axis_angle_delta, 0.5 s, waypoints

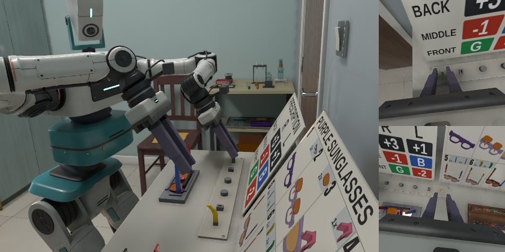R 511 -252 154, 51 8 -86, 16 -99 0, 27. L 517 105 45, 49 8 -87, 16 -99 0, 27. Base. Camera 784 -831 438, -39 87 -29, 92 39 -6

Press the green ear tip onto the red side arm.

right position: 0.0 0.0 0.0
left position: 0.5 0.1 -0.9; rotation: 0.46 -0.82 -0.35 0.1; gripper: 0.0
base: 0.0 0.0 0.0
